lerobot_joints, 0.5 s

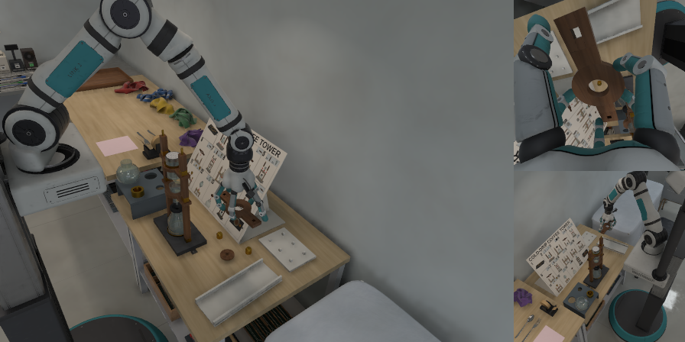R joints 25 37 109 0 33 -137, 515 -216 321, 1 0 -100, -37 93 0, 146, tips 0 -101 141, 44 -14 147, 26 37 147, -57 77 144, -47 -16 148. Torso joints 882. Base. Camera 20 -925 1012, 52 66 -54, 81 -59 6
{"j1.pos": 25.5, "j2.pos": 37.0, "j3.pos": 109.3, "j4.pos": 0.1, "j5.pos": 33.3, "j6.pos": -137.1, "grip.pos": 92, "thumb_x.pos": 0.0, "thumb_y.pos": -101.3, "thumb_z.pos": 141.3, "index_x.pos": 43.5, "index_y.pos": -14.2, "index_z.pos": 147.1, "middle_x.pos": 26.0, "middle_y.pos": 37.3, "middle_z.pos": 147.1, "ring_x.pos": -56.7, "ring_y.pos": 77.5, "ring_z.pos": 143.7, "little_x.pos": -47.0, "little_y.pos": -15.8, "little_z.pos": 147.6, "t1.pos": 881.9, "forward.pos": 0.0, "left.pos": 0.0, "turn_left.pos": 0.0}

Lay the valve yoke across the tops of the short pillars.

{"j1.pos": 13.0, "j2.pos": 27.7, "j3.pos": 111.9, "j4.pos": 0.0, "j5.pos": 40.4, "j6.pos": -123.3, "grip.pos": 83, "thumb_x.pos": 0.0, "thumb_y.pos": -101.3, "thumb_z.pos": 141.3, "index_x.pos": 36.1, "index_y.pos": -10.2, "index_z.pos": 145.3, "middle_x.pos": 22.2, "middle_y.pos": 30.6, "middle_z.pos": 145.9, "ring_x.pos": -56.9, "ring_y.pos": 77.5, "ring_z.pos": 143.5, "little_x.pos": -38.4, "little_y.pos": -13.0, "little_z.pos": 146.1, "t1.pos": 882.0, "forward.pos": 0.0, "left.pos": -0.2, "turn_left.pos": 0.0}
